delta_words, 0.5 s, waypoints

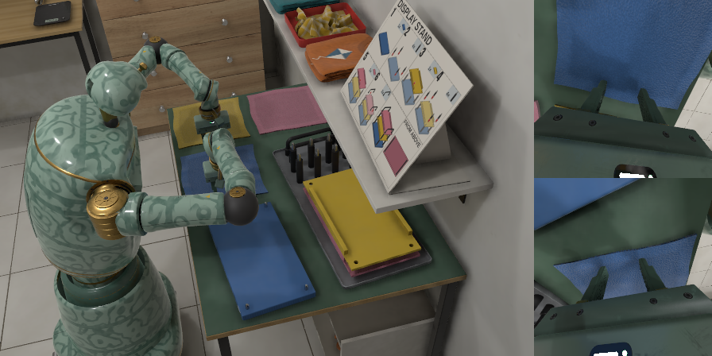R -209 1203 1282, -4 99 17, -98 0 -20, 55. L -250 1202 1483, 4 99 -16, -98 1 -21, 56. Base. Camera 1237, -5 67 74, 100 7 0

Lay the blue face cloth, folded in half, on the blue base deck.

R left 1 down 17 tipaway 0 L left 1 down 19 near 1 tipaway 0 B500500500
